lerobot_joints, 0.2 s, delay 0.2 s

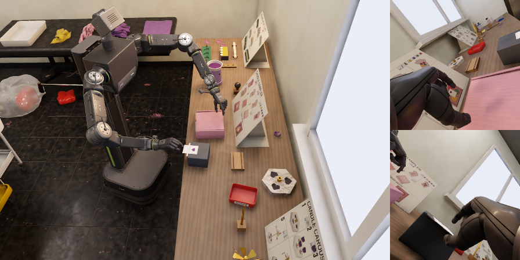R joints 64 54 -119 101 -65 -65 141, 546 -210 86, 81 21 -55, 53 14 84, 15, tips 13 20 104, 13 58 105, 5 37 63, -8 34 56, -18 33 50. L joints 90 32 -124 73 -17 2 125, 667 112 114, 20 -29 -94, -80 51 -33, 37, tips 13 -5 104, 13 -73 105, 5 -37 62, -8 -33 55, -18 -33 50. Torso joints 744. Base. Camera 1105 -1176 1316, -31 64 -70, 92 39 -4
{"right_j1.pos": 64.3, "right_j2.pos": 54.0, "right_j3.pos": -119.3, "right_j4.pos": 101.5, "right_j5.pos": -64.8, "right_j6.pos": -65.4, "right_j7.pos": 141.4, "right_grip.pos": 18, "right_thumb_x.pos": 12.6, "right_thumb_y.pos": 19.9, "right_thumb_z.pos": 104.3, "right_index_x.pos": 13.0, "right_index_y.pos": 58.1, "right_index_z.pos": 105.0, "right_middle_x.pos": 5.1, "right_middle_y.pos": 36.7, "right_middle_z.pos": 62.7, "right_ring_x.pos": -8.0, "right_ring_y.pos": 33.8, "right_ring_z.pos": 55.6, "right_little_x.pos": -18.3, "right_little_y.pos": 32.6, "right_little_z.pos": 50.4, "left_j1.pos": 89.9, "left_j2.pos": 32.1, "left_j3.pos": -123.7, "left_j4.pos": 72.8, "left_j5.pos": -16.6, "left_j6.pos": 2.3, "left_j7.pos": 125.2, "left_grip.pos": 46, "left_thumb_x.pos": 12.8, "left_thumb_y.pos": -4.9, "left_thumb_z.pos": 104.1, "left_index_x.pos": 12.9, "left_index_y.pos": -73.1, "left_index_z.pos": 105.0, "left_middle_x.pos": 4.9, "left_middle_y.pos": -36.9, "left_middle_z.pos": 62.1, "left_ring_x.pos": -7.9, "left_ring_y.pos": -33.4, "left_ring_z.pos": 55.0, "left_little_x.pos": -17.7, "left_little_y.pos": -32.8, "left_little_z.pos": 49.9, "t1.pos": 744.1, "forward.pos": 0.0, "left.pos": 0.0, "turn_left.pos": 0.0}

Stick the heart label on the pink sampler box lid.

{"right_j1.pos": 61.3, "right_j2.pos": 48.7, "right_j3.pos": -115.9, "right_j4.pos": 92.3, "right_j5.pos": -67.1, "right_j6.pos": -65.8, "right_j7.pos": 145.4, "right_grip.pos": 18, "right_thumb_x.pos": 12.7, "right_thumb_y.pos": 19.9, "right_thumb_z.pos": 104.4, "right_index_x.pos": 12.9, "right_index_y.pos": 58.3, "right_index_z.pos": 105.4, "right_middle_x.pos": 5.1, "right_middle_y.pos": 36.8, "right_middle_z.pos": 62.8, "right_ring_x.pos": -8.0, "right_ring_y.pos": 33.8, "right_ring_z.pos": 55.6, "right_little_x.pos": -18.2, "right_little_y.pos": 32.7, "right_little_z.pos": 50.5, "left_j1.pos": 90.0, "left_j2.pos": 32.2, "left_j3.pos": -123.8, "left_j4.pos": 73.0, "left_j5.pos": -16.5, "left_j6.pos": 2.3, "left_j7.pos": 125.3, "left_grip.pos": 46, "left_thumb_x.pos": 12.7, "left_thumb_y.pos": -5.0, "left_thumb_z.pos": 104.1, "left_index_x.pos": 13.0, "left_index_y.pos": -73.6, "left_index_z.pos": 104.9, "left_middle_x.pos": 4.8, "left_middle_y.pos": -37.0, "left_middle_z.pos": 62.1, "left_ring_x.pos": -8.0, "left_ring_y.pos": -33.5, "left_ring_z.pos": 55.2, "left_little_x.pos": -17.7, "left_little_y.pos": -32.8, "left_little_z.pos": 50.2, "t1.pos": 743.5, "forward.pos": 0.1, "left.pos": 0.0, "turn_left.pos": 0.0}
